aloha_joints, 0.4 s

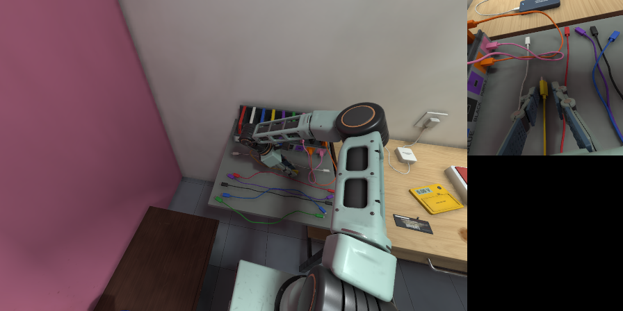R joints 13 75 56 94 86 -97 -23, 536 26 24, 13 -69 -71, -98 -18 0, 27. Torso joints 323. Base. Camera -5 154 696, 63 16 -76, 24 -97 0
[0.222, 1.311, 0.973, 1.649, 1.493, -1.688, -0.402, 0.20, 0.323, 0.000, 0.000, 0.000]

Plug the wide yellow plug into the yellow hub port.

[0.231, 1.290, 0.978, 1.633, 1.502, -1.687, -0.437, 0.20, 0.323, 0.000, 0.000, 0.000]
